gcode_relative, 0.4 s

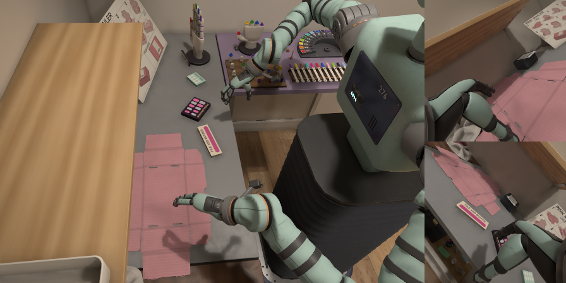R 314 -303 105, -2 0 -100, 99 11 -2, 72, tips 13 -3 105, 18 79 107, 3 84 106. L 496 111 127, 25 -30 -92, -91 24 -33, 81, tips 13 10 103, 18 -89 104, 3 -90 105. Base. Camera 533 469 837, -11 -62 -77, -99 12 5

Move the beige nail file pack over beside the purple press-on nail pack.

T1 G91 G1 X54.2 Y59.5 Z-19.4 A-0.2 B-0.4 C4.9 S66.4
T1 M100 (thumb) 0.0 -2.1 -1.7
T1 M100 (index) -0.1 0.4 -0.5
T1 M100 (middle) 0.0 -4.5 -0.3
T2 G91 G1 X0.6 Y0.3 Z-0.2
